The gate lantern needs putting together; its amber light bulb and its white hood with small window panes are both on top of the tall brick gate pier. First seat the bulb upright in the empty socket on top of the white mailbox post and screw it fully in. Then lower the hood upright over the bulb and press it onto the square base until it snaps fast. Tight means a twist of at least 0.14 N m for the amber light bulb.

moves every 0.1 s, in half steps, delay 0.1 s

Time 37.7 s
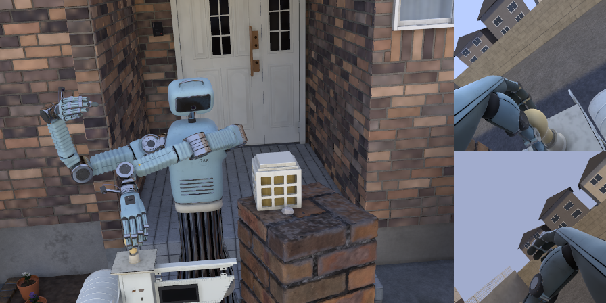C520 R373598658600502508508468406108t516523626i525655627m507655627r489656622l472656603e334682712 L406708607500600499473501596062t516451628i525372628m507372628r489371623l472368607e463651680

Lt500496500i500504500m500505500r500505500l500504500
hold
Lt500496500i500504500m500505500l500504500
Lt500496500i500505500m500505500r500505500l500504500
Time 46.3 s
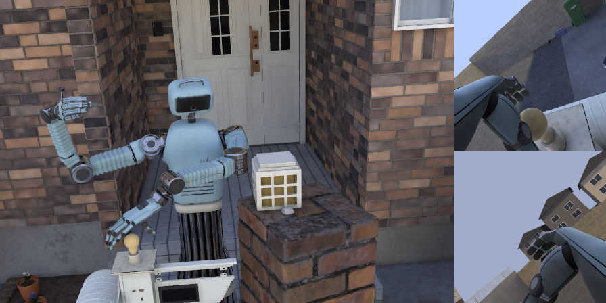C520 R372598658600502508508468406108t516523626i525655627m507655627r489656622l472656603e334682712 L407709607500600500588500547108t517488620i525331619m507331619r488331615l472334592e499664669

L505460503498484502500t499500500i500501500m500501500r500504502l500503504e516456504
L513438507495478503500t499498501i500502501m500501500r500502501e525436506
L527420514492474508500t500502499i500501500e550428514
L542412522486474515500t500498501i500504502m500503501e573426523
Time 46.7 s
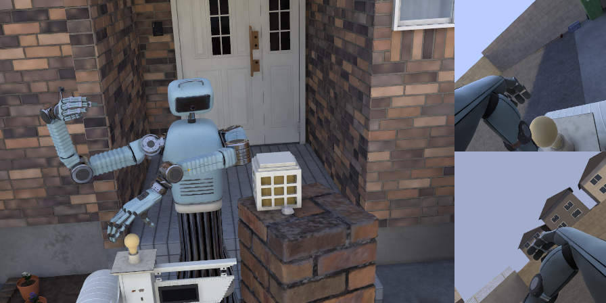C520 R372598658600502508508468406108t516523626i525655627m507655627r489656622l472656603e334682712 L408699607499600497581503558108t516486622i525335621m507335621r488336617l472337596e502656670

L555414529481476520500t500493503i500507504m500504502e588442528
R503498503 L562422535479480522500t500490504i500508504m500505502e593464532
R502498502 L566426536478484524500t500501500i500499500m500500501
L568432536476486523500t500505498
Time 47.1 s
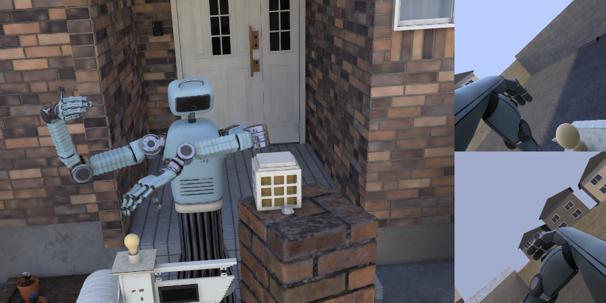C520 R373598658600502508508468406108t516523626i525655627m507655627r489656622l472656603e334682712 L420680613485597480568524569108t516479624i525342625m507339623r489336618l472337596e520644676

L570434536476486523500i500495498
L574434535478486524500
L581434533481484520500
L585436532484482515500
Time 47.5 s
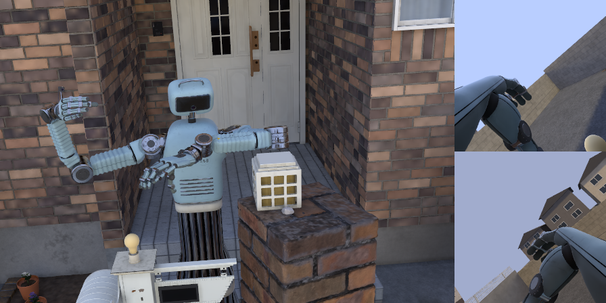C520 R372598658600502508508468406108t516523626i525655627m507655627r489656622l472656603e334682712 L435665620472588461554548569108t516485622i525337623m507337623r489336618l472337596e540648683

L587440530488482509500
L590444527492482506500e557474564
L593446523497480503500
L593448523502478502500
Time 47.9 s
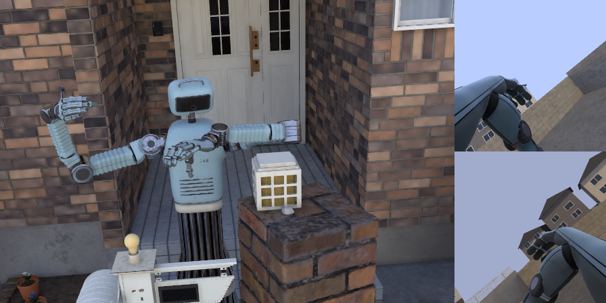C520 R372598658600502508508468406108t516523626i525655627m507655627r489656622l472656603e334682712 L454652626471581449541558570108t516485622i525337623m507337623r489336618l472337596e554646695

L596450522504478499500
L596450520505478497500
L598450520505478497500
L596452520507480497500
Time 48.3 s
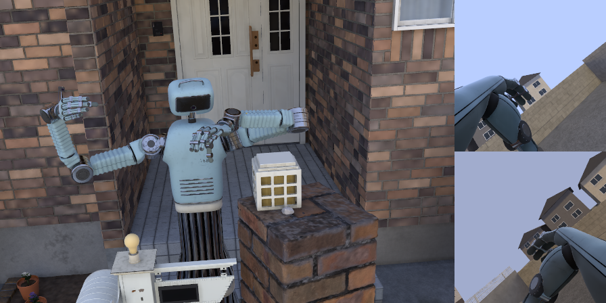C520 R372598658600502508508468406108t516523626i525655627m507655627r489656622l472656603e334682712 L475641631480582447529557577108t516485622i525337623m507337623r489336618l472337596e563640711

L598456518509478498500
L601462517511478498500
L602470513513478497500e514490563
L605478508517478498500
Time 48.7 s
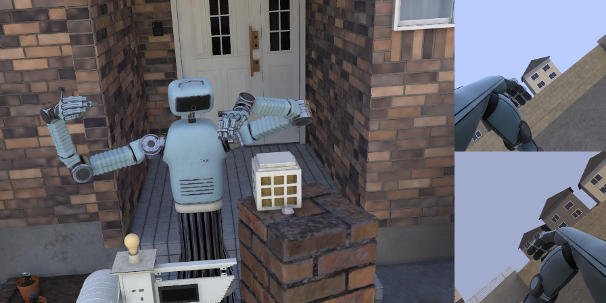C520 R372598658600502508508468406108t516523626i525655627m507655627r489656622l472656603e334682712 L497632635489586450517551584108t516485622i525337623m507337623r489336618l472337596e569637727

L608486504521476499500
L608494502525476498500
L599500498525480498500
L587504495523482497500
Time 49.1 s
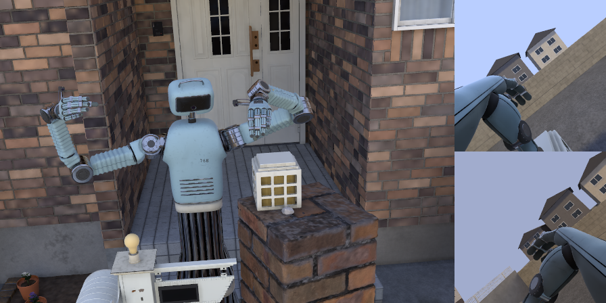C520 R373598658600502508508468406108t516523626i525655627m507655627r489656622l472656603e334682712 L520630637497593464503536593108t516485622i525337623m507337623r489336618l472337596e571636736

L566506497517486498500
R500500500 L541504499511490496500
L520502501507494497500
L506500499
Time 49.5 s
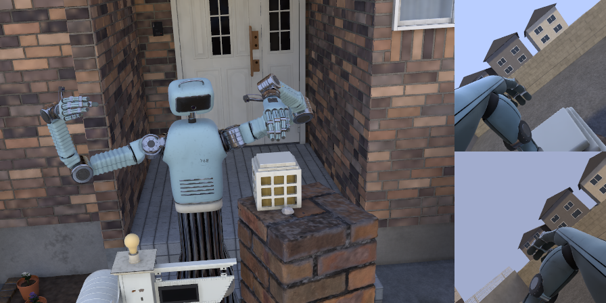C520 R373598658600502508508468406108t516523626i525655627m507655627r489656622l472656603e334682712 L533631637501597475495525597108t516485622i525337623m507337623r488336618l472337596e570636736

hold
hold
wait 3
L500498498
hold
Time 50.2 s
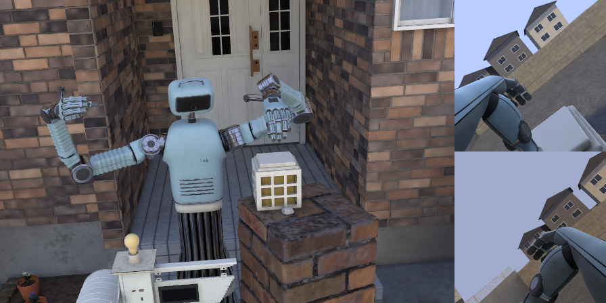C520 R373598658600502508508468406108t516523626i525655627m507655627r489656622l472656603e334682712 L533631636502597476494524597108t516485622i525337623m507337623r489336618l472337596e570636735

hold
hold
L500504498502500500500t500498501i500502501m500502501r500502502l500502502
L500510492508500500500t500496503i500505503m500505503r500505503l500504504
L501518480516500502500r500505503
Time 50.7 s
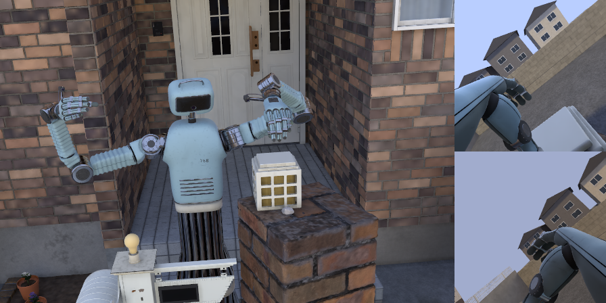C520 R373598658600502508508468406108t516523626i525655627m507655627r489656622l472656603e334682712 L533631636502597476494524597108t516485622i525337623m507337623r489336618l472338597e570636735

L503526470522500501500t500496503i500505503m500505503r500505503l500504504
L504536466526498502500t500497502
L503540468524498501500i500501500m499500500r500502501e483492457
L503538480516500500500t500499500i500502501m500501500e491496477
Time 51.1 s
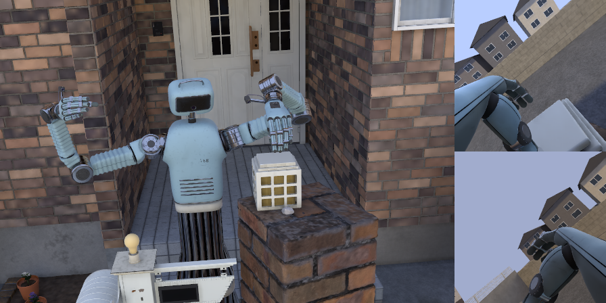C520 R373598658600502508508468406108t516523626i525655627m507655627r489656622l472656603e334682712 L534637631501600492494508599108t516479626i525343627m507343627r489342622l472343602e567635726

L502530492506500499500t500501499i500501500
L502524500i500502501
L502518502t500494501i500506502m500504501
L500512500500500500500t499500500i500499500m500500501
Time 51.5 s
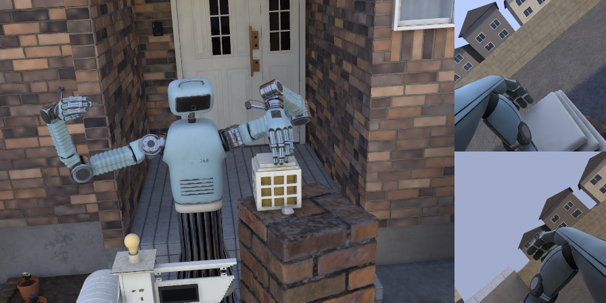C520 R373598658600502508508468406108t516523626i525655627m507655627r489656622l472656603e334682712 L534644628500600500494500600108t516478626i525345627m507344626r489343622l472344602e567635723

L498508500t500502499
Lt500503499m500498500
hold
hold
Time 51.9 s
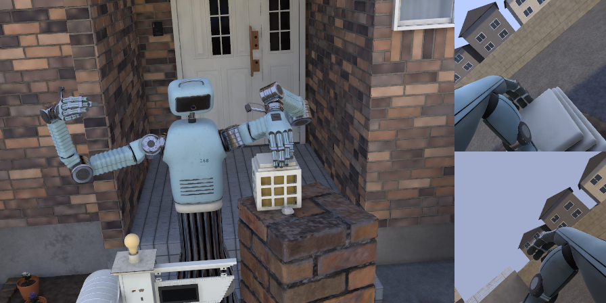C520 R373598658600502508508468406108t516523626i525655627m507655627r489656622l472656603e334682712 L534646628500600500494500600108t516476627i525344627m507344627r489343622l472344602e567636724

Lt500495500i500505500m500505500r500505500l501502502
hold
Lt500495500i500505500m500505500r500505500
Lt500496502i500501500m500505500r500505500l500502502
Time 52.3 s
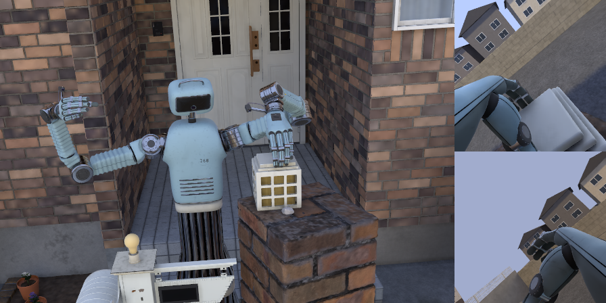C520 R373598658600502508508468406108t516523626i525655627m507655627r489656622l472656603e334682712 L534646628500600500494500600107t516472626i525349627m507348627r489348622l472345604e567636724

Lt500495501i500504502m500502501r500506500l500506502
Lt500489501i500509503m500504501r500503501
Lt500484501i500513504m500506502r500504501l500503500
hold
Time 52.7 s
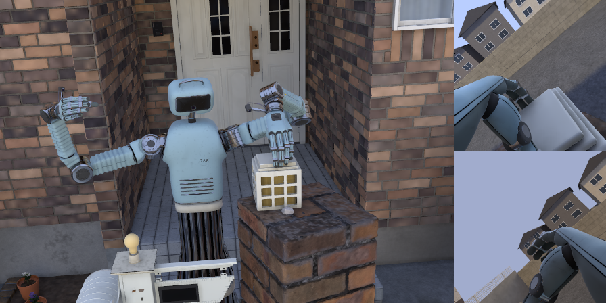C520 R373598658600502508508468406108t516523626i525655627m507655627r489656622l472656603e334682712 L534646628500600500494500600104t516470627i525350628m507349627r489350622l473352607e567636723

Lt500483501i499514503m500508501l500501500
hold
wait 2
L502492498
L500484498
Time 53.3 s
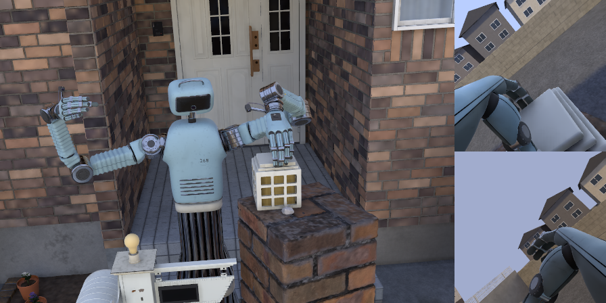C520 R373598658600502508508468406108t516523626i525655627m507655627r489656622l472656603e334682712 L534646629500600500494500600103t516470627i524351628m507350628r489351622l473353606e567636724

L500470500
L497460503
L497464503
L497472503
